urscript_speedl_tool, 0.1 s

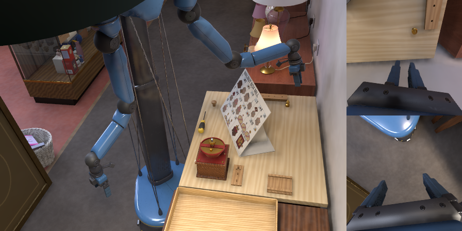R -525 1409 1221, 0 100 0, 71 0 -71, 94. L 585 1116 1636, 21 97 -13, 51 0 86, 24. Base. Camera 2111, -6 61 79, 99 10 0

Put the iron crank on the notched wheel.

speedl(in_tool([0.000, 0.000, 0.000, 0.00, 0.00, 0.00]), a=5) # right
rq_move(0) # right
speedl(in_tool([0.167, 0.172, 0.006, -0.10, 0.02, -0.28]), a=5) # left
rq_move(190) # left
set_base([0.000, 0.000, 0.00])
